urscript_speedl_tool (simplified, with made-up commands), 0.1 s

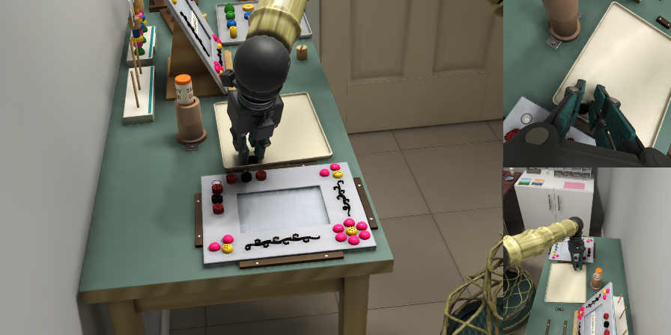R -47 659 983, -15 91 40, 93 -1 36, 18. Camera 1510, -4 58 81, 100 6 0

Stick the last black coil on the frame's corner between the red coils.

speedl(in_tool([0.010, 0.003, -0.016, 0.00, 0.00, 0.00]), a=5)
rq_move(221)
